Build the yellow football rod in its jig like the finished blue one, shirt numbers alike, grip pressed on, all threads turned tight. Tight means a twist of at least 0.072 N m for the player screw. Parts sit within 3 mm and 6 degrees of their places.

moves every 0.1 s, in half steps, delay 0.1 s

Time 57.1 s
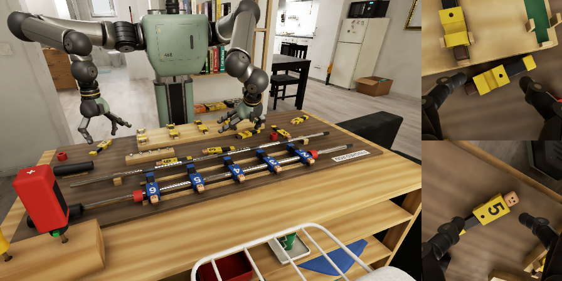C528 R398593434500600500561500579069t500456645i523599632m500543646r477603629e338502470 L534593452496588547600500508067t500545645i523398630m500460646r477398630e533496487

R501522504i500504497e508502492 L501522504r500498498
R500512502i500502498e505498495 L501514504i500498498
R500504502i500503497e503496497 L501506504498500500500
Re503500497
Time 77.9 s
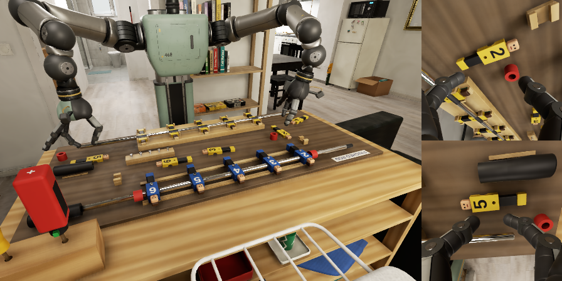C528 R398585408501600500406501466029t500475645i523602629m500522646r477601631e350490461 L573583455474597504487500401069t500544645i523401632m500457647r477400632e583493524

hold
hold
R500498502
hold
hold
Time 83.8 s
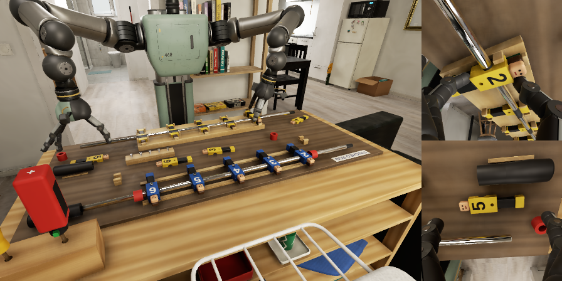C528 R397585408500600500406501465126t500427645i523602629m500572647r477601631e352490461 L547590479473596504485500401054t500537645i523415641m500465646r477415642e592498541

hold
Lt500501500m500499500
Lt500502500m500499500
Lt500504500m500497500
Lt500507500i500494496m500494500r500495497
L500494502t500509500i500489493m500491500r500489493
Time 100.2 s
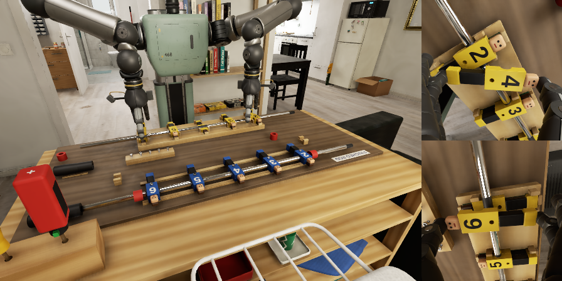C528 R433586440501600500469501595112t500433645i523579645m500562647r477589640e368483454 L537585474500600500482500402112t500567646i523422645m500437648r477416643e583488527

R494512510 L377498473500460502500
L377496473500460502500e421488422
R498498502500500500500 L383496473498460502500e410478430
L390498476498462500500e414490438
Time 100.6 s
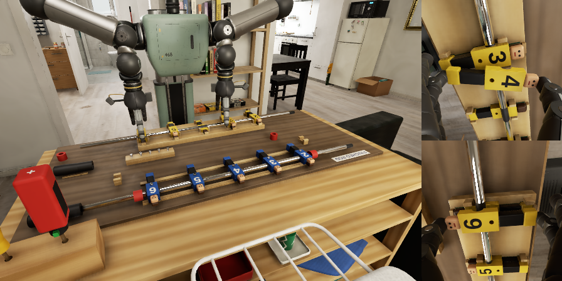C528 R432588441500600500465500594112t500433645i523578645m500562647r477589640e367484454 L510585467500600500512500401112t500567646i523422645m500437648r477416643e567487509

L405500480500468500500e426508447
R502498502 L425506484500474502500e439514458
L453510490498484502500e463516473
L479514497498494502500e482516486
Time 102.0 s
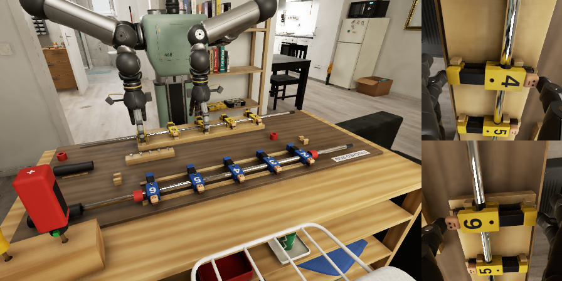C528 R432588441500600500465500594112t500433645i523578645m500562647r477589640e367484454 L490588462499600500535500406112t500567646i523422645m500437648r477416643e549489495

hold
L500498502500498498500
R501500504 L498500502
R499502506502500498500 L498502502502498498500
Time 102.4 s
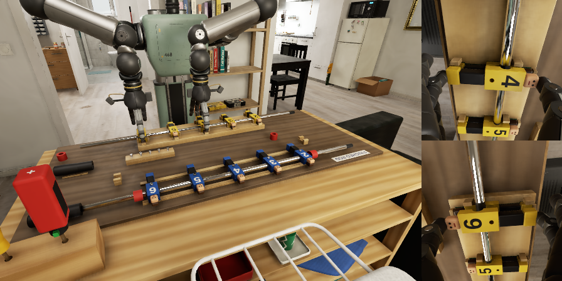C528 R432588441500600500465500594112t500433645i523578645m500562647r477589640e367484454 L490588462500600500535500406112t500567646i523422645m500437648r477416643e549489495

R499506506 L498504502
R499508504 L498504502
R501510504 L500506502
R503510503 L502506502
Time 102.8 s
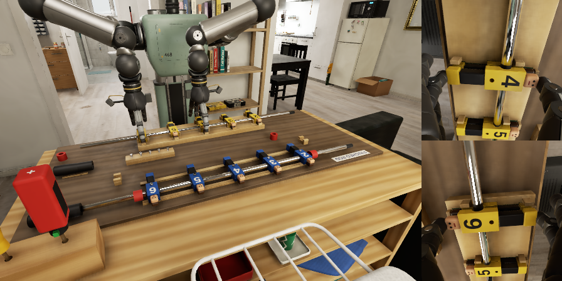C528 R432589442501600501465500594112t500433645i523578645m500562647r477589640e366485454 L490589462501600501536501407112t500567646i523422645m500437648r477416643e548489494

R501506504 L502504502
R500502502 L501502504
hold
R500500502
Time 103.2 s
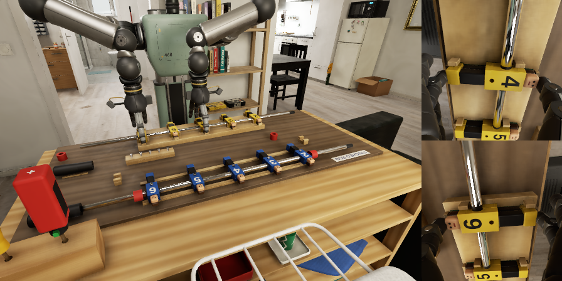C528 R432591442501600501465500594112t500433645i523578645m500562647r477589640e367486453 L490590462501600501536500407112t500567646i523422645m500437648r477416643e547490494

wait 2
Rt500507502m500490502 Lt500495501m500508502r500497498
Rt500501500m500498500 Lt500499500m500501500r500499500
Rt500499500m500501500 Lt500501500m500499500
hold
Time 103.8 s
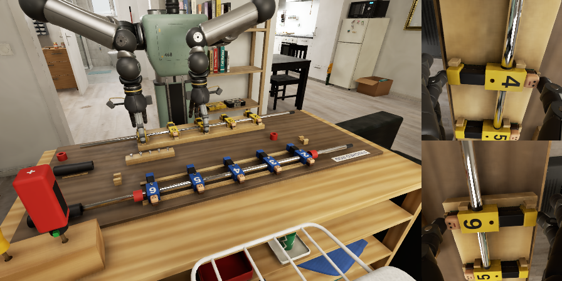C528 R432591442501600501465499594113t500432645i523578645m500563647r477589640e367486453 L490590462501600501536500407113t500568646i523422645m500437649r477416643e548490494

Rt500499500m500500501 Lt500501501m500499501
Rt500499500m500501500 Lr500501501
Rt500496500m500503500 Lt500503500i500496498m500495500r500497498
R501496504t500494501i500511494m500509500r500506496 L500496502t500502500
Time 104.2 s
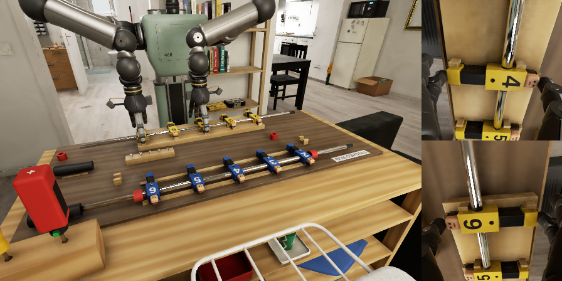C528 R432591442501600501465499594117t500431644i523578645m500565647r477589640e367486453 L490590462501600501536501407117t500570646i523422645m500435649r477415643e548490494

R501484504i500517491r500507495 L500484502i500495497r500496498
R500470502 L502470502t500502500i500488493m500497499r500494496
R500458502i500512492r500506495 L502460502t500502499i500486492m500496498r500490493
R503456503i500509493r500505496 L500456502t500502499i500485490r500486490
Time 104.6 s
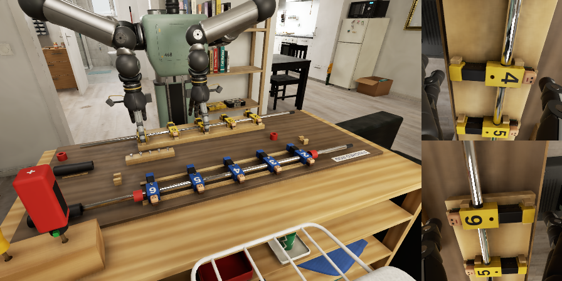C528 R432588442501600501465500594126t500424645i523593637m500574647r477595636e366485454 L490587462501600501536501407125t500573646i523415642m500431648r477413641e548488495

R503470503i500507494 L500470502i500490492m500497499r500488491
Rr500504497 Li500493494r500493494
Ri500502498r500504496 L500498502t500501500r500496496
Ri500503497r500504496 Lt500501500
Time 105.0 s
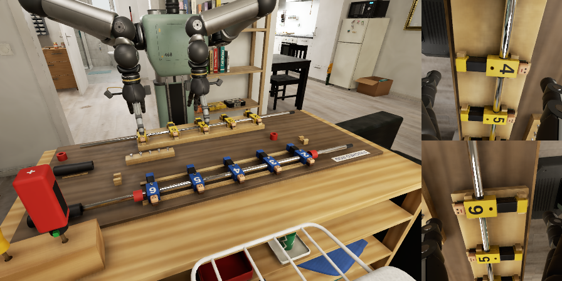C528 R432582442501600501465500594126t500425645i523600631m500574647r477599633e365482456 L490581462501600501536500407126t500575645i523400632m500426647r477400632e548485496

R498498500500504500500t500501500i500503497m500498500 L503500503t500499500m500502500
R483498496501518496500t500505500m500495500 L518500500497490505500t500495500i500499499m500505500
R466500487502536491500t500508500m500492500 L540500495496480509500t500491500m500508500
R445502476501560485500t500510499m500491499e422532536 L563500490492468512500t500490500m500509500
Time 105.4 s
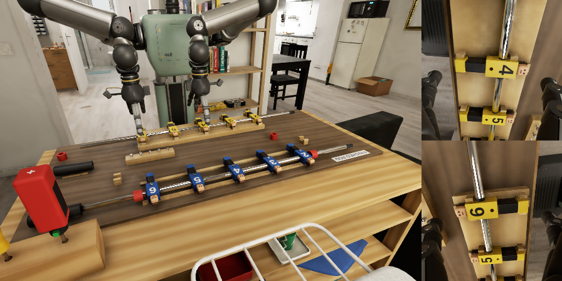C528 R431582441502600501470500595126t500427646i523600632m500571647r477599633e362483456 L491582461499600500539500408126t500573645i523398630m500429647r477398629e550485497

R427502469500578482500t500509499m500490499 L583502485491458514500t500490499m500510499
R421500467498586480500t500508499m500490500 L595504485488452517500t500492499m500510499
R421502469496586480500t500507499m500490500 L599504484486450518500t500493500m500511500e591526578
R421502467492586481500t500507500m500489500 L601502483483448516500t500494500m500511500
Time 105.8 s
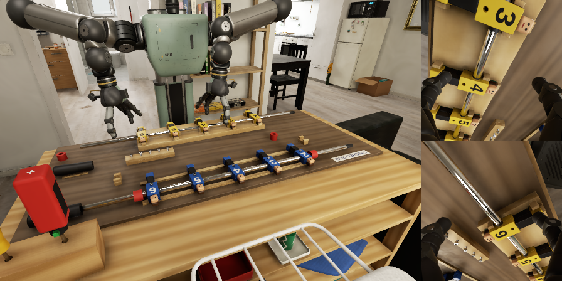C528 R417583434515599497523500597103t500438645i523599632m500559646r477599633e342493468 L507582458490599492564500423102t500562645i523397629m500442646r477398629e569490508

R421502467488586484500t500507500m500488500 L601502483483448514500t500494500m500511500
R421502467485588487500t500507500m500488500 L599504484480448511500t500493500m500511500
R423502468483588489500t500508500m500488500 L599504484479448509500t500492499m500511500
R425502468482588492500t500508500m500489500 L597504484479448507500t500491499m500512500
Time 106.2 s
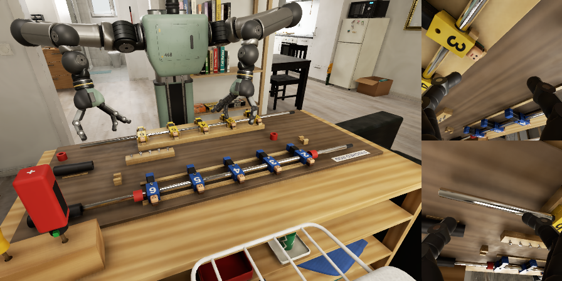C528 R400584426519595477578499563082t500445645i523599632m500545647r477599633e326509484 L529583454486595474588500453083t500555645i523397629m500455646r477398629e585496526

R425502468480588494500t500509500m500489500 L597504484477448505500t500491500m500512500e533522564
R429502469479584499500t500509500m500490500 L587504486478454503500t500491500m500511500
R434502470480580501500t500509500m500495500 L579504486482458502500t500491500m500505500
R442504472482572502500t500509500m500496500 L565508489484464502500t500491500m500504500
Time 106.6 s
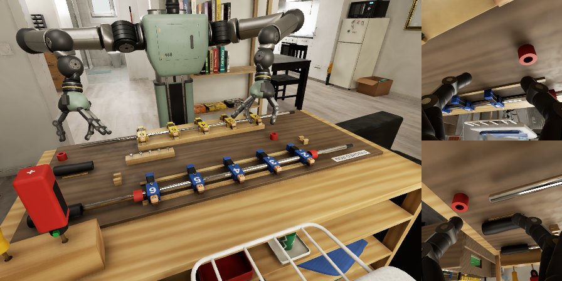C528 R383585419501590457600500503061t500454645i523599632m500532647r477599633e323514491 L549584450495589455599500489060t500546645i523397629m500468647r477398629e593502541

R456508477486556503500t500510500 L548510493487474499500t500490500
R472512486491536504500t500511500 L528512498493486497500t500489500
R487514495497516503500t500502499i500503497m500495499r500504497 L512514499t500498500i500501501m500505499r500501501
R494510499t500504499i500501499m500491498r500502498 Lt500496499i500504504m500509498r500503503
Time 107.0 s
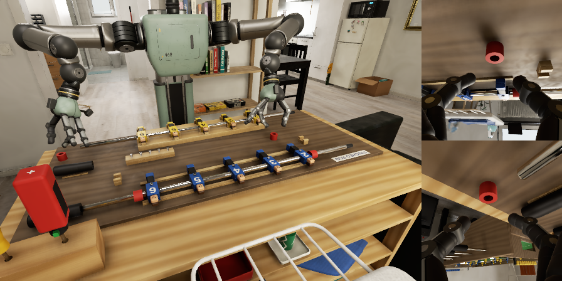C528 R373587413480585451592500461047t500464645i523599632m500529647r477599633e326511484 L561586447505585448600500509046t500535645i523397629m500472647r477398629e595505545

Ri500503497m500501500r500503497 L498500502498500500500t500498500i500499500m500499500r500499500
Rm500501500 Lt500498500i500499499m500499501r500499499
R501498504t500503500i500503498m500505501 Lt500497500m500495501
Rr500501499 Lr500499499
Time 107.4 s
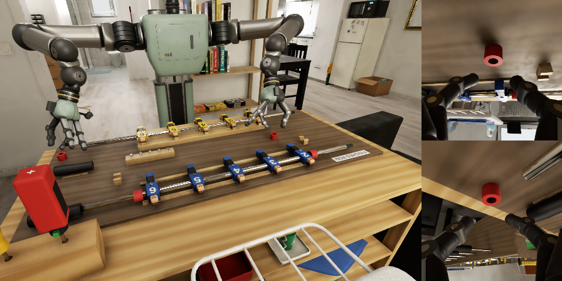C528 R372588413478585452591500459040t500468644i523598633m500526646r477601630e327510483 L561588447505585447600500510040t500532645i523398630m500475646r477398630e595506546

Ri500504496 Li500498498r500496497
hold
Ri500502498 L498498500i500497497r500498498
hold
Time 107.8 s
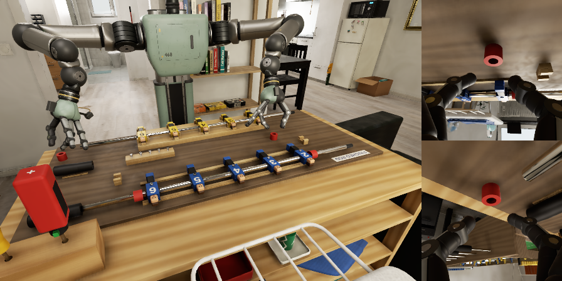C528 R372588413478585452591500459041t500470644i523602630m500528646r477602629e327510483 L561588447505585447600500510040t500531645i523400631m500472647r477398629e595506546

hold
hold
R500514502 L502516502
R502532502498502500500 L504534499502500500500
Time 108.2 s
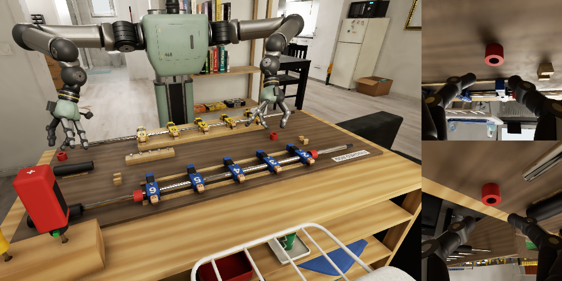C528 R372589413478585452591500459041t500470644i523603629m500528646r477602629e327510483 L560588447505585447600500510040t500530645i523400631m500472647r477397629e595506545

R502538502 L504540499
R502534502 L502534500
R500524502 L501526504e498506492
R499514504 L499516504
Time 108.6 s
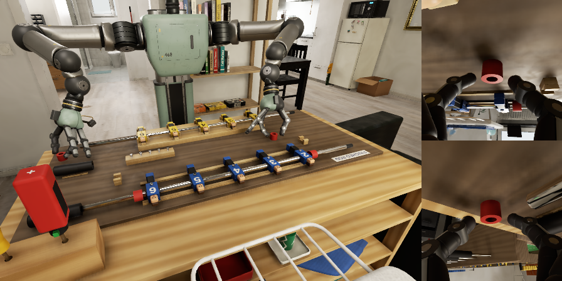C528 R372597413478585452591500458041t500470644i523603629m500528646r477602629e328511481 L561596446505585448600500510040t500530645i523400631m500472647r477397629e594509544

hold
R500500502
hold
hold
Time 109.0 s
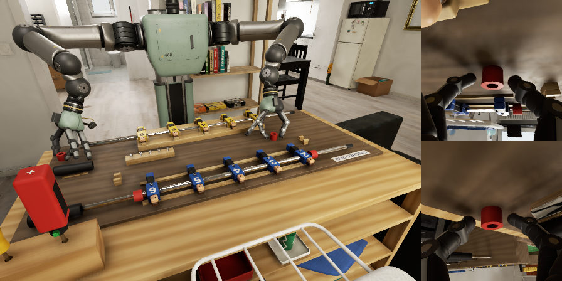C528 R372598413478584451591500458041t500470644i523603629m500528646r477602629e328512481 L561597447505585448600500510040t500530645i523400631m500472647r477397629e594510543

Rt500501500m500499500 L500498502500498500500t500499500i500498498m500502500
Rt500504500m500495500 Lt500495500m500505500
Rt500508500m500492500 Lt500492500m500508500
Rt500510500m500489500 Lt500489500m500510500
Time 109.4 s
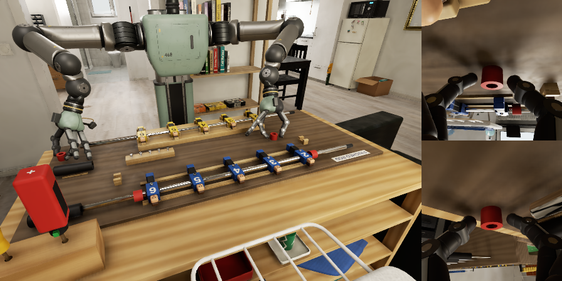C528 R372598413478585451591500458036t500472644i523603629m500526646r477602629e328512481 L561597446506585448599500511035t500528645i523400632m500475647r477397629e594509543

Rt500501500m500497499 Lt500495500m500505500
Rt500505499i500497503m500492498r500497503 Lt500495500m500505500
Rt500508498i500494505m500488496r500494505 Lt500498499m500505498r500501501
Rt500509497i500494505m500487495r500494505 L500500502t500494498i500501500m500511496r500506505
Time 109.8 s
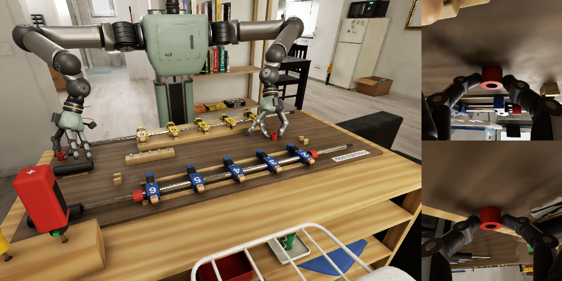C528 R372598413478584451591500458024t500477644i523602630m500518646r477601630e328512481 L561597446506585448599500511024t500522645i523400632m500480647r477397629e594509543

Rt500509497i500494505m500487496r500494505 Lt500491497i500504503m500515494
R500496502502500500500i500494505r500494505 L500494502i500506505r500506505
R500490502505502497500i500493505r500493505 L500474502t500490497i500505503m500514495r500506505
R502484502512506491500i500493505r500493505 L504452507501498504500i500503502r500506505
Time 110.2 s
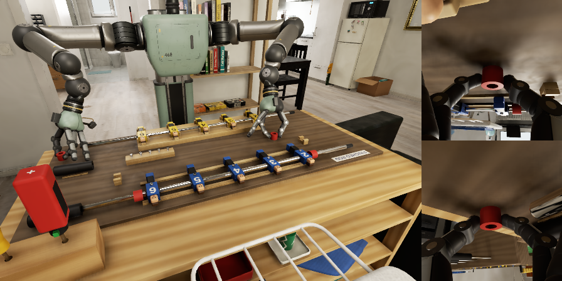C528 R372598413478585452591500458022t500478644i523594636m500518646r477594636e328511481 L561597446506585448599500510022t500522645i523407638m500482646r477403634e594509543

R500486502526512480500 L525448529513484522500r500507505
R500490502538518471500i500494503r500495503 L547458555525466539500i500506503r500507505
R502490500545522463500 L563474572530454553500
R502492502548522458500 L571486578532450560500
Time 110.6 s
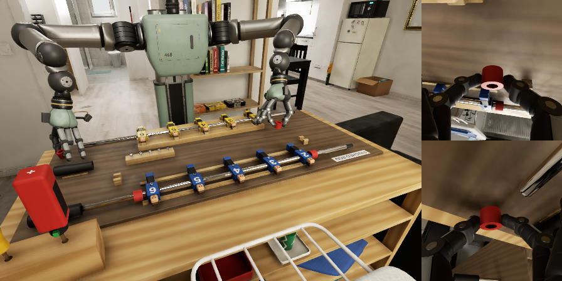C528 R372596413490596474586495448022t500478644i523586641m500518646r477587641e328510480 L567587454496591458595517528022t500522645i523413641m500482646r477411640e596506549

R501496504545522453500i500495503m500487495r500497502 L574492582533448564500i500506503e512508563
R501496504540522450500i500494503r500497502 L570494583531446563500i500507503r500499500e509510557
R501498504537522446500 L569492585527446564500e504518554
R501500506534522443500r500500499 L571494588527444566500e500518547
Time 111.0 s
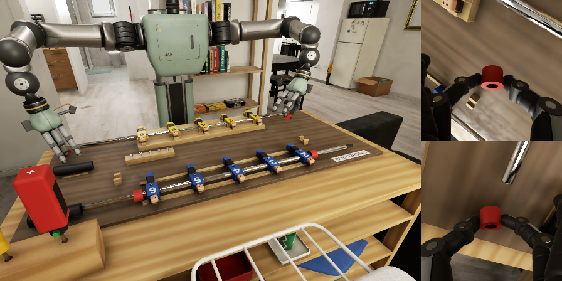C528 R374595414523597505572487432022t500478644i523580644m500518646r477584643e331508477 L582585472466589472560544567022t500522645i523420644m500482646r477412640e598508564

R502500508526522441500 L571496586523446565500
R502502508521520440500i500499500r500500499 L571496586521446565500
R500500508514516444500r500496502 L567500587517450566500
R502500508509514451500r500494503 L561510578514454562500
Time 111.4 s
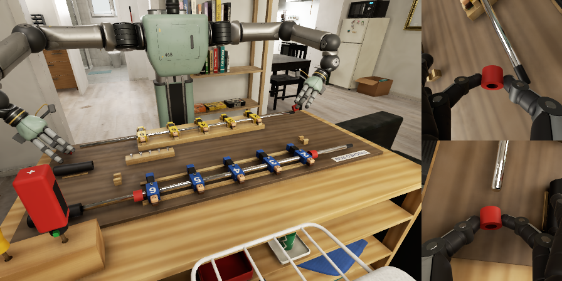C528 R375595415563576516552474419022t500478644i523578645m500518646r477583643e332512475 L597584491438570465504548588022t500522645i523422645m500482646r477413641e598512575

R502502508505512460500 L543532556509464549500
R501502506503508469500 L524550534506476534500
R501500506502506475500 L508548517504488518500
R503498505502504481500 L499532506501496506500
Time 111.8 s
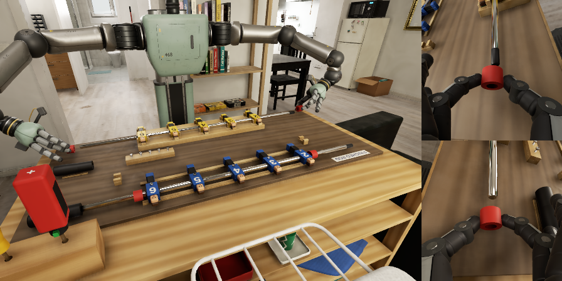C528 R376595416583555513537465414022t500478644i523578645m500518646r477578645e331516476 L605591501428550452468537587022t500522645i523422645m500482646r477413641e598518575

R501498506500502490500 L496514501
hold
R500498502500502498500
hold
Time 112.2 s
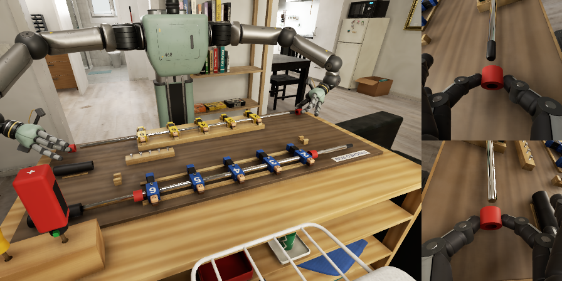C528 R376594416586549512533462413022t500478644i523578645m500518646r477578645e330518478 L605594501428549452467537587022t500522645i523422645m500482646r477413641e598520575

R498500502500500500500
hold
hold
R508496500 L493494495500502500500
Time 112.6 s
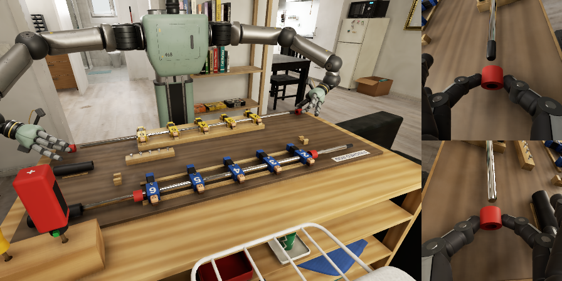C528 R376595417587549511533463413022t500478644i523578645m500518646r477578645e330518478 L605594501428549452467537587022t500522645i523422645m500482646r477413641e598520575

R515494501498502502500 L486490491500504500500
R515494505 L484492491
R512496508 L485496497498502500500
R512498506 L487498499
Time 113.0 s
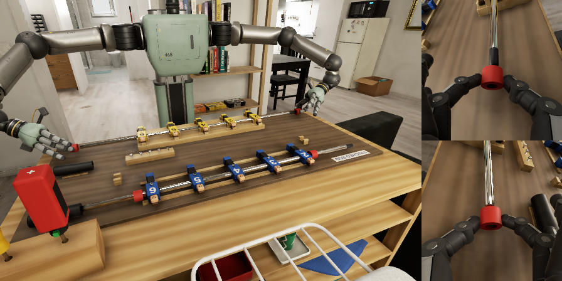C528 R379594417586550511532463413022t500478644i523578645m500518646r477578645e329518480 L602593499427549453469537588022t500522645i523422645m500482646r477413641e598520575

R512498506 L487500497
R516498507 L485500495
R521498510 L478500495
R532498513 L467498491
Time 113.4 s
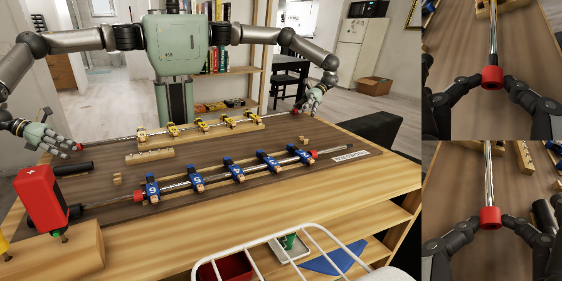C528 R382594418586550511532463413022t500478644i523578645m500518646r477578645e328518482 L599593498426549453469537588022t500522645i523422645m500482646r477413641e598520577

R538498516 L460498487
R525498513 L473496492
hold
L498498500
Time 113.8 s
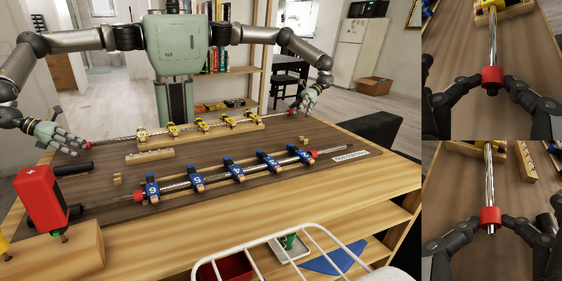C528 R388594420586550511533463413022t500478644i523578645m500518646r477578645e326518485 L593593496426549454470537588022t500522645i523422645m500482646r477413641e598520582

hold
hold
hold
hold
hold
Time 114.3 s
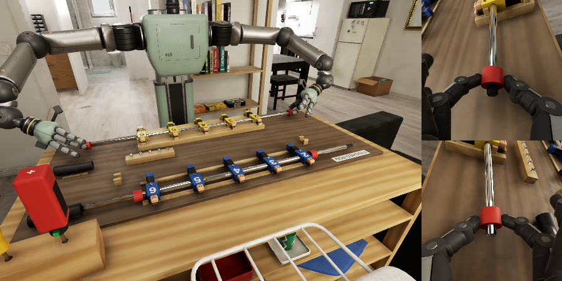C528 R388594420586550511532462413022t500478644i523578645m500518646r477578645e326518485 L593593496426549453469537588022t500522645i523422645m500482646r477413641e597520582

hold
R498498500
hold
R498498502
hold
R514498507 L487498497
R538498516 L462498488500498500500
R561498525 L438498479t500490496m500513496
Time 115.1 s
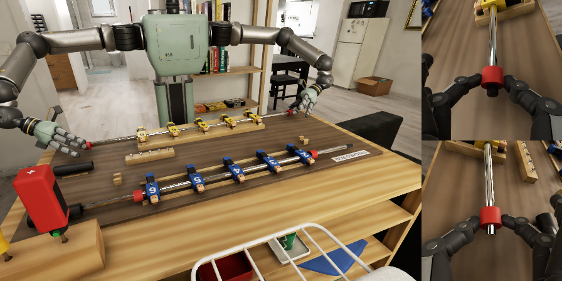C528 R389594421586550511532463413022t500478644i523578645m500518646r477578645e325518485 L592593495426549453469537588022t500522645i523422645m500482646r477413641e597520583

R579498533 L420498473
R588500535 L411498469
R588500535 L413496469
R583498532 L420496471
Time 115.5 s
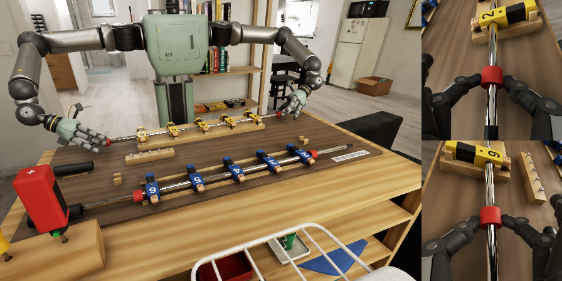C528 R405594427586550511533463413022t500478644i523578645m500518646r477578645e324518488 L576594490427549453469537588022t500521644i523422645m500481646r477413641e597520587

R570498529500500498500 L431498477500498502500
R554498523 L445498482
R534498515 L464496488
R518498508 L480496494
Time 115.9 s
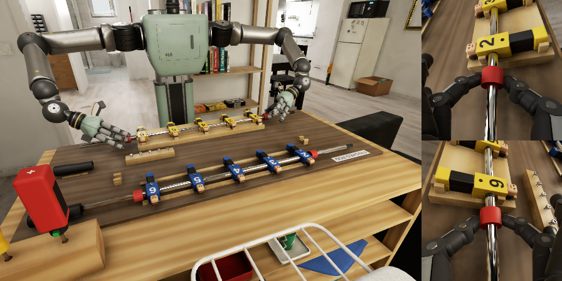C528 R421594433586550511533463413022t500478644i523578645m500518646r477578645e325519487 L561594484427549453468536588022t500521644i523422645m500482646r477413641e597521587

L491498498
hold
R498498502
hold
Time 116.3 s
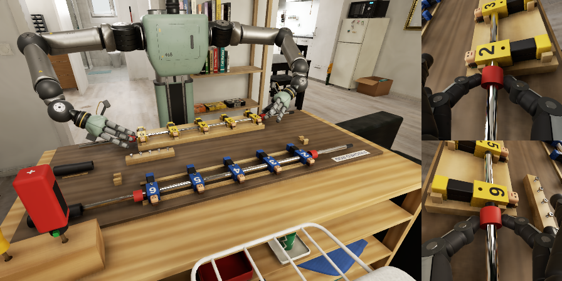C528 R423594434586550511533462413022t500478644i523578645m500518646r477578645e325519486 L559593483427549453468536588022t500522644i523422645m500482646r477413641e597521586

L498498500
R496500501 L494498499
R494500499
hold
hold
